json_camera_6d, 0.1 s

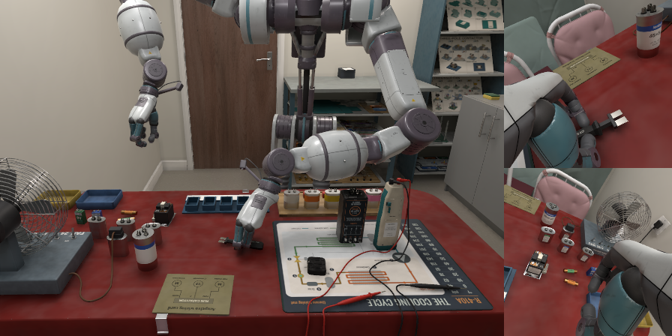R -363 -81 1222, 0 92 39, -36 37 -86, 10, tips 24 37 133, 26 80 135, 8 54 93. L -28 218 1001, -22 87 44, 29 -37 88, 5, tips 26 -39 134, 27 -73 136, 9 -56 78. Base. Camera 600, -1 -92 -39
{"right": {"position": [-0.363, -0.081, 1.222], "rotation": [0.933, 0.138, -0.333, -0.360, 0.368, -0.857], "gripper": 0.010, "thumb": [0.024, 0.037, 0.133], "index": [0.026, 0.080, 0.135], "middle": [0.008, 0.054, 0.093]}, "left": {"position": [-0.028, 0.218, 1.001], "rotation": [-0.932, -0.322, 0.167, 0.288, -0.374, 0.882], "gripper": 0.005, "thumb": [0.026, -0.039, 0.134], "index": [0.027, -0.073, 0.136], "middle": [0.009, -0.056, 0.078]}, "base": [0.000, 0.000, 0.000]}

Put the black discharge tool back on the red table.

{"right": {"position": [-0.363, -0.080, 1.221], "rotation": [0.933, 0.138, -0.333, -0.360, 0.368, -0.857], "gripper": 0.010, "thumb": [0.024, 0.037, 0.133], "index": [0.026, 0.079, 0.135], "middle": [0.008, 0.054, 0.093]}, "left": {"position": [-0.027, 0.219, 1.001], "rotation": [-0.932, -0.320, 0.170, 0.289, -0.374, 0.881], "gripper": 0.007, "thumb": [0.026, -0.038, 0.134], "index": [0.027, -0.074, 0.136], "middle": [0.009, -0.056, 0.079]}, "base": [0.000, 0.000, 0.000]}
